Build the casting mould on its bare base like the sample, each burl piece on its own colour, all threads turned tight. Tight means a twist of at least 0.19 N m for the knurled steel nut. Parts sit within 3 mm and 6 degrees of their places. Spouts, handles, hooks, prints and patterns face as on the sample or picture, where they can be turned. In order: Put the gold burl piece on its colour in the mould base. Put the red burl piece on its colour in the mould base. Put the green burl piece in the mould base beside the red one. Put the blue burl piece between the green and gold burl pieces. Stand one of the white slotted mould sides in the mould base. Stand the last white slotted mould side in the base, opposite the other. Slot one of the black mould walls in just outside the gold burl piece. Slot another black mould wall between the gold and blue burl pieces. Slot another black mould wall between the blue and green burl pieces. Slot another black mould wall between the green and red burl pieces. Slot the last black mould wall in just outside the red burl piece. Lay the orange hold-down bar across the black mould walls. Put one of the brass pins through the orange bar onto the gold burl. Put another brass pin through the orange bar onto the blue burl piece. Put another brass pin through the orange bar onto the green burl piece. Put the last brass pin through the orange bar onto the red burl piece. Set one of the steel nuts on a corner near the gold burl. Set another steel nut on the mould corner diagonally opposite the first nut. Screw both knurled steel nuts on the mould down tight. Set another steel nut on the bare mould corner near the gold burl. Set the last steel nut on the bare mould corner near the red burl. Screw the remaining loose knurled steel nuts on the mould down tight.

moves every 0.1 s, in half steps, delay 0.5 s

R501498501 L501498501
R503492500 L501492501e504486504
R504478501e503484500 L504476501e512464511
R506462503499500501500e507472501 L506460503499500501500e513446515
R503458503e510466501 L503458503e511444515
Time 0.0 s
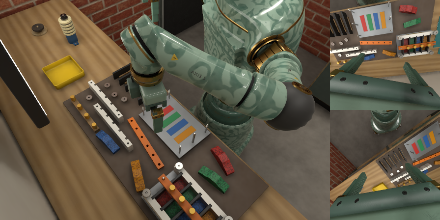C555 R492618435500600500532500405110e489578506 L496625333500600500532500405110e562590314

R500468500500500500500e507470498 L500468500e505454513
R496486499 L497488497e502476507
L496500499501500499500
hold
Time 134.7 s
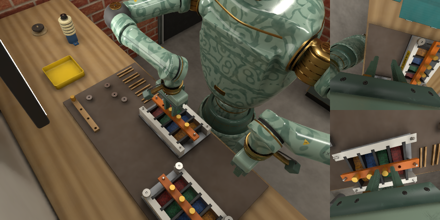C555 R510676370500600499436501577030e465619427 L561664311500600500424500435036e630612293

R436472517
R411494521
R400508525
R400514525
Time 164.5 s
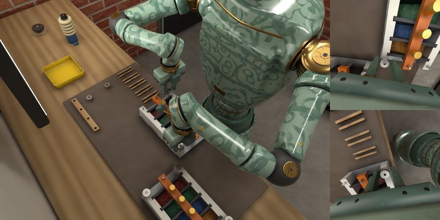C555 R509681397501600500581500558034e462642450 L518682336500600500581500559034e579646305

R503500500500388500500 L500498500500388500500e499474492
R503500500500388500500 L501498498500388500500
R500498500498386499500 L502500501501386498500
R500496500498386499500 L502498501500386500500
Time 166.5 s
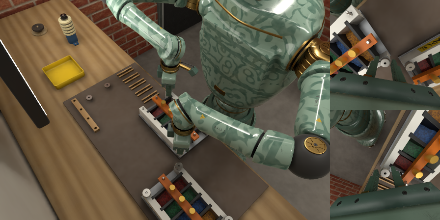C555 R509680396500600500497500400034e459606445 L518682336500600500498500400034e579613299

hold
hold
R502500501500500500484 L500500500500500500484
hold
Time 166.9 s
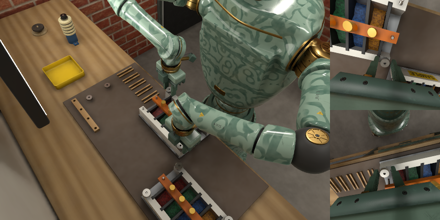C555 R510680396499600499570500429034e461600443 L518682335500600500572500430034e578608300

hold
hold
R503500500500508500500 L502500501500508500494
R503500500500546500493 L502500501500548500500
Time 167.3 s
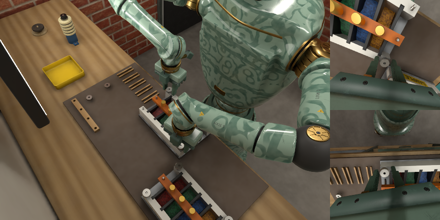C555 R510680396499600499578500437034e461599443 L518681336500600500579500439034e578607300

R503500500498588499504 L502500501500588500500
R503500500498610499500 L502500501500608500500
R503500500500614500500 L502500501500614500500
R502500501500614500500 L502500501500614500500
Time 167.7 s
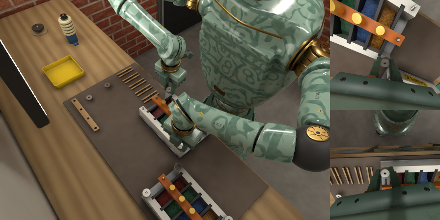C555 R510680396499600500578500438024e461599443 L518681336500600500579500439023e578607300

R502500501498616499500 L502500501502614501500
R502500501500616500500 L502500501502612501500
R502500501500614500500 L502500501500612500500
R502500501499612502500 L502500501500612500500
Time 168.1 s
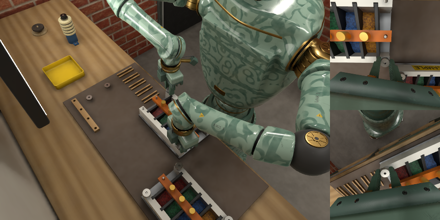C555 R510680396499600500536500407024e460603444 L518681336501600500537500407023e578611299

R502500501500614500500 L500500503502614501500
R500500503500614500500 L500500503502614501500
R502500504500612500500 L500500503502612501500
R502500504500612500500 L500500503502612501500
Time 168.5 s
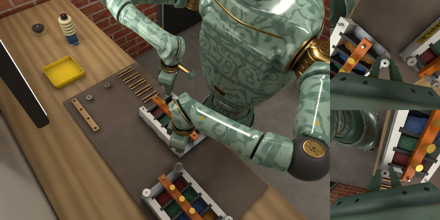C555 R510680396500600500454500411024e459609446 L518682336501600500455500411023e579617299

R502500504500614500500 L500500503500614503500
R502500504500614500500 L500500503500614503500e503538505
R503500503500612500500 L500500503500612500500
R503500503500612500500 L500500503502612501500
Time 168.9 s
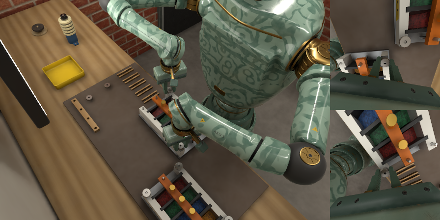C555 R509680396500600499403500474024e458616447 L518682336501600500404501473023e579623299

R503500503500614500500 L500500503502614501500
R503500503500612500500 L500500503500614503500
R503500503500612500500 L500500503500612503500e502540510
R503500503500614500500 L500500503502612501500
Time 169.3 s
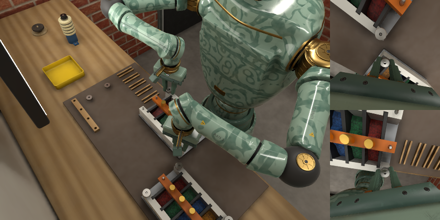C555 R509680396500600499416500554024e458624448 L518682336501600500415501553023e580630300

R503500503500614500500 L500500503502612501500
R503500503498612499500 L500500503502614501500
R503500503498604499500 L500500503502606501500
R503500503500566500500 L500500503502566501500e500526513
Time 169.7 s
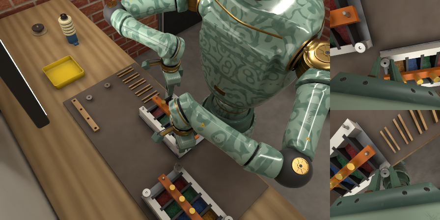C555 R509680396499600499484501599024e459631449 L518682336501600500483501598023e580636301

R503500503501526498500 L500500503502524501500
hold
L500500503500500500500
hold
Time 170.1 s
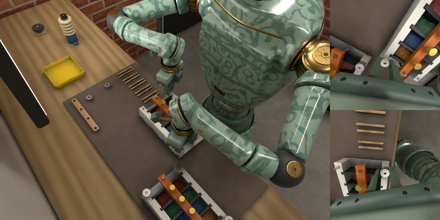C555 R509680396500600499562501578024e461639449 L518682336501600500561500579023e580643303

hold
R502500501500498500510 L500500503500500500511
hold
R502498501
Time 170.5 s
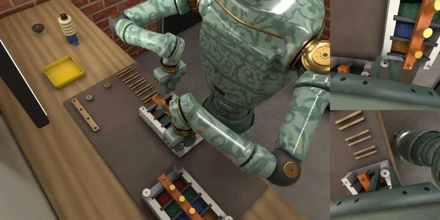C555 R509680397500600499583500556024e462642450 L518682336500600500582500558023e580646305

hold
R502498501500492500500 L501498498500492500500
R500500500500452500500 L500498500500454500500
R500500500500412500500 L500498500500412500500
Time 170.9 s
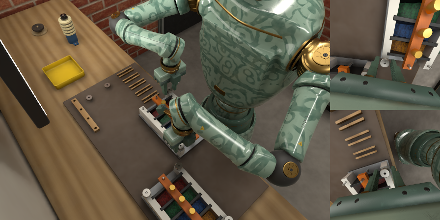C555 R509680397500600499583501556034e462642450 L518682336501600500582500557034e580646305

R500498500500392500500 L502498501500390500500
R502498501500388500500 L503498500500386500500e503472487
R502498501500388500500 L503498500500388500500
R500498500501388498500 L500500500500388500500
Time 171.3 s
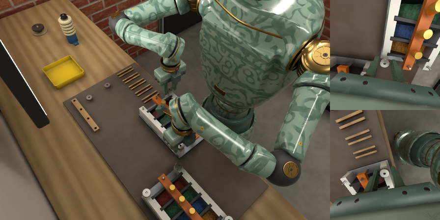C555 R509680397500600499579500561034e462642450 L518682336501600500578500562034e579646305

R500498500501386498500 L500498500500388500500
R502500501500388500500 L502498501500388500500
R503498500498388499500 L502498501500388500500e500474494
R501498498500388500500 L502498501500386500500
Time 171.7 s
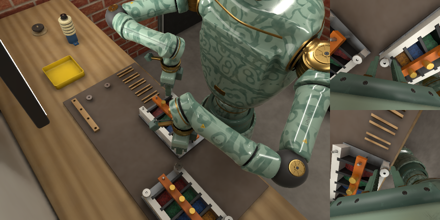C555 R509680397500600499512501599034e460634449 L518682336500600500510500599034e580640302

R500498500500388500500 L500500500501386498500
R502498501500388500500 L500498500501388498500
R502498501500388500500 L502498501500388500500
R500500500500386500500 L503498500500388500500
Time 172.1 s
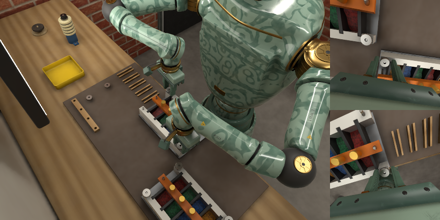C555 R509680397500600500435500576034e458627448 L518682336500600500434501575034e580633300

R500500500498386499500 L503498500500388500500
R500498500500388497500 L500498500500386500500
R500498500500388500500 L502498501500386500500e497476500
R501498498500388500500 L502498501501388498500
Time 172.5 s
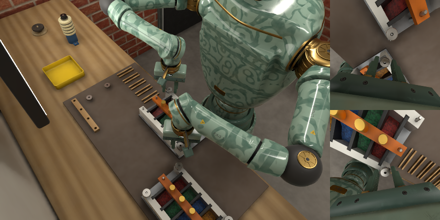C555 R510680396499600500400499502034e458619447 L518682336501600500400501501034e580627299

R503498500500388500500 L502500501501388498500
R502498501500388500500 L500498500500388500500
R500498503500386500500 L500498500500388500500
R500498500500386500500 L502498501500388500500
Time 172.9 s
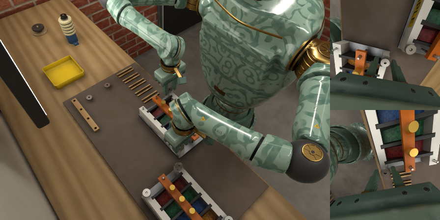C555 R509680396500600499431500427034e458612447 L518682336500600500432500426034e579620299

R501500498500388500500 L502500501500386500500
R502500501500396500500 L501498498500394500500
R500498500500434500500 L501498498500434500500
R500498500500474500500 L500498500500476500500
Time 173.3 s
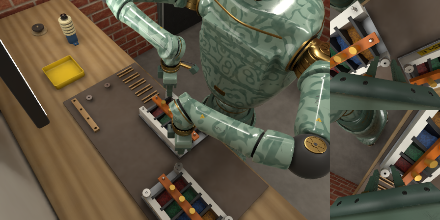C555 R510680396500600499507499400034e459606445 L518682336500600500509500400034e579614299

hold
hold
R502500501500502500484 L502500501500500500484
hold
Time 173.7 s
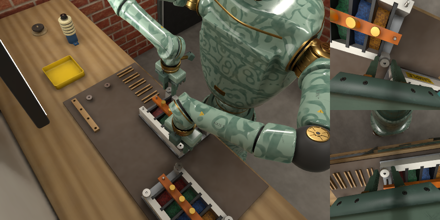C555 R510680396500600499575499434034e461600444 L518681335500600500576500435034e578607300

hold
hold
R503498500500508500493 L502498501500508500500
R503500500500546500504 L502498501500546500494
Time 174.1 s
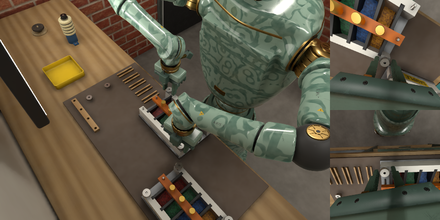C555 R510680396500600499578500438029e461599444 L518681335500600500579500438034e577606300

R503500500500588500500 L502498501500588500500
R503500500500610500500 L502498501500610500500
R503500500500614500500 L502498501500614500500
R502500501500614500500 L502498501500612500500
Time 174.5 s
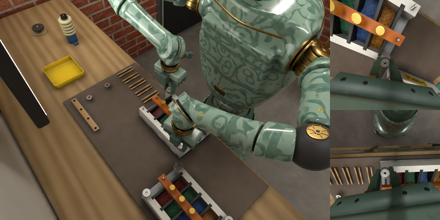C555 R510680396500600499578500437024e461599444 L518682336500600500579500438023e577606300

R502500501500614500500 L502498501500612500500
R502500501500614500500 L502498501500612500500
R502500501500614500500 L502498501500614500500
R502500501500614500500 L502498501500612500500e506538500
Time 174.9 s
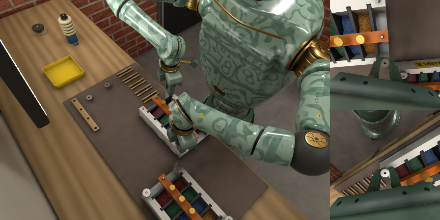C555 R510680396500600500526500403024e460603444 L518682336500600500526499403023e578610299

R502500501500614500500 L502498501500612500500
R502500501500612500500 L502498501502614501500
R502500501500612500500 L500498503502614501500
R502500501500612500500 L500498503500612500500
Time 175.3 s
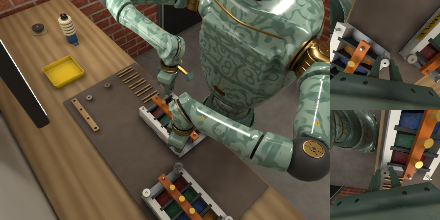C555 R509680396500600500445500416024e459609446 L518682336500600500446500416023e579617299

R503500503500614500500 L500498503500612500500
R503500503500614500500 L500498503500612500500
R503500503500612500500 L500500503502614501500
R503500503500612500500 L500500503502614501500
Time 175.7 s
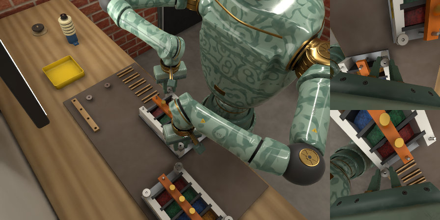C555 R509680396500600500401500484024e458616447 L518682336500600500401500483023e580624299

R503500503500612500500 L500500503502612501500
R503500503500612500500 L500500503500612503500e501538508
R503500503500612500500 L500500503500614503500
R503500503500614500500 L500500503502614501500
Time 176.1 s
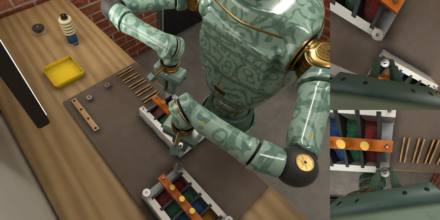C555 R509680396500600499422500563024e458623448 L518682336501600500421501561023e580630300

R503500503500614500500 L500500503502612501500
R503500503500612500500 L500500503502612501500e500538516
R503500503500604500500 L500500503502606501500
R503500503500566500500 L500500503502566501500
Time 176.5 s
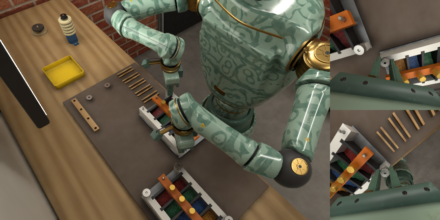C555 R509680396500600499494501600024e459631449 L518682336501600499493501600023e580636301

L500500503502524501500
hold
L500500503500500500500
R502500501500500500500
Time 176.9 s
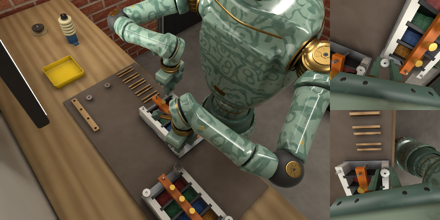C555 R509680396500600499569501572024e461639449 L518682336501600500569500573023e580643304

hold
hold
R502500501500498500510 L500500503500500500511
hold
R502500501
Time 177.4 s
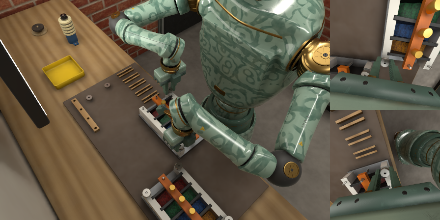C555 R509680396500600500583501556024e462642449 L518682336501600500582500558023e580646305

hold
R502500501500492500500 L500498500500492500500
R500498500500456500500 L500498500500456500500
R500498500500416500500 L500498500500416500500
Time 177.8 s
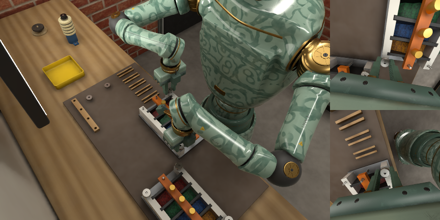C555 R509681397500600500583500556034e462642449 L518682336501600500582500558025e580646305

R502498501500396500500 L503498500500394500500e503474487
R502500501501390498500 L503498500500390500500
R500500500501390498500 L502498501500392500500
R500498500498392499500 L500498500500392500500
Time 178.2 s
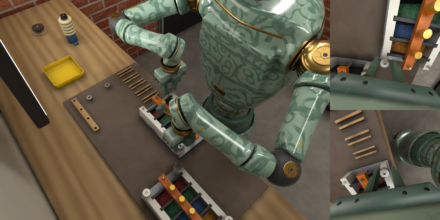C555 R509681397500600500581500558034e462642449 L518682336501600500580500559034e579646305

R502498501498392499500 L500498500500390500500
R502498501500392500500 L500498500500390500500e500474494
R500498500500392500500 L502498501500392500500
R500498500500392500500 L502500501501392498500
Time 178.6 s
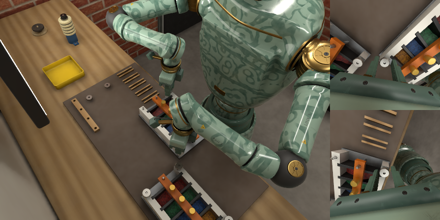C555 R510681397500600500524500597034e460635449 L518682336500600500523500597034e580640302

R502498501500392500500 L502498501501392498500
R502498501500392500500 L500498500500392500500
R500500500500392500500 L500498500500392500500
R500500500500392500500 L502498501500392500500
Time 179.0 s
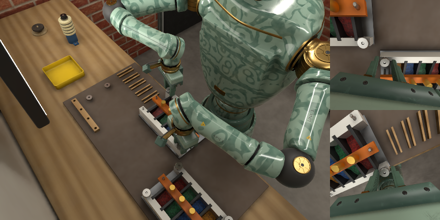C555 R509681397500600500447500585034e458627449 L518682336500600500446500584034e580633300

R500498500501390498500 L502498501500390500500
R502498501501390498500 L502498501501390498500e498478499
R502498501498392499500 L500498500501392498500
R502498501498392499500 L500498500500392500500
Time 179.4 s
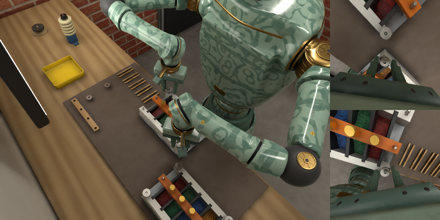C555 R510681397499600499402500521034e458620447 L518682336500600500402500520034e580627299

R500498500500392500500 L502498501500392500500
R501498498500392500500 L502498501500392500500
R501500498500392500500 L503500500501390498500
R500500500500392500500 L502500501501392498500
